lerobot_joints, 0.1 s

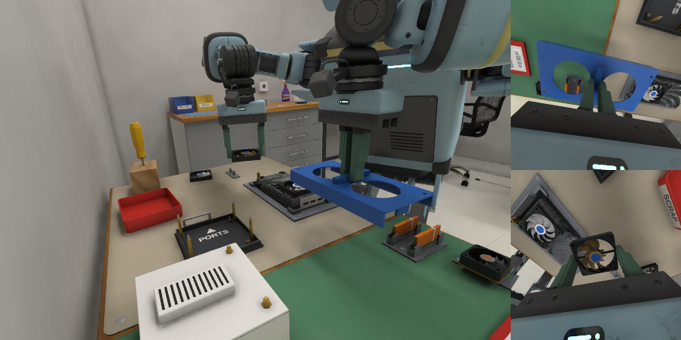R joints 137 43 -109 110 101 -79 17, 483 -199 118, -1 0 -100, 73 -69 0, 69. L joints 118 24 -81 89 -91 98 -135, 541 93 137, 0 -1 -100, -35 -94 1, 9. Torso joints 376. Base. Camera 912 239 274, -69 -65 -32, -67 74 -6
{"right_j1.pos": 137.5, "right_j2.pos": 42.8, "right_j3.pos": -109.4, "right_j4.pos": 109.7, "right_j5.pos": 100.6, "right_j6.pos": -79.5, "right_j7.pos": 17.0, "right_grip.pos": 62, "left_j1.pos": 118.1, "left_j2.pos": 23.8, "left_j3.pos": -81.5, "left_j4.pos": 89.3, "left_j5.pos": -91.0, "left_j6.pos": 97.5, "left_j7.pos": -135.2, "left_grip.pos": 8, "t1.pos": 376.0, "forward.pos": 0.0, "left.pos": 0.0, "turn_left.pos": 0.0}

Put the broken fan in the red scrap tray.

{"right_j1.pos": 136.8, "right_j2.pos": 41.5, "right_j3.pos": -110.6, "right_j4.pos": 97.5, "right_j5.pos": 101.9, "right_j6.pos": -79.7, "right_j7.pos": 21.8, "right_grip.pos": 53, "left_j1.pos": 118.2, "left_j2.pos": 23.8, "left_j3.pos": -81.4, "left_j4.pos": 89.2, "left_j5.pos": -91.0, "left_j6.pos": 97.6, "left_j7.pos": -135.2, "left_grip.pos": 0, "t1.pos": 375.6, "forward.pos": -0.1, "left.pos": 0.0, "turn_left.pos": 0.0}
